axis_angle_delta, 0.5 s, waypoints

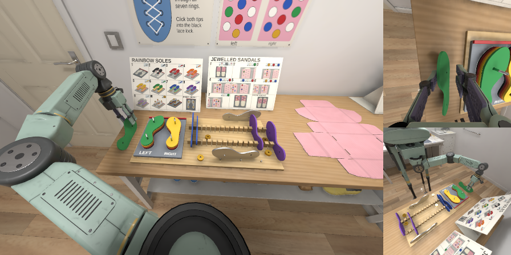R 704 347 66, 0 -23 -97, 0 -97 23, 39. Base. Head 3 45. Camera 237 4 496, 71 4 -71, 5 -100 0

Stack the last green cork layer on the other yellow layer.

position: -2.1 1.7 -3.7; rotation: 0.98 -0.04 -0.18 13.3; gripper: 6.4
base: 0.0 0.0 0.0
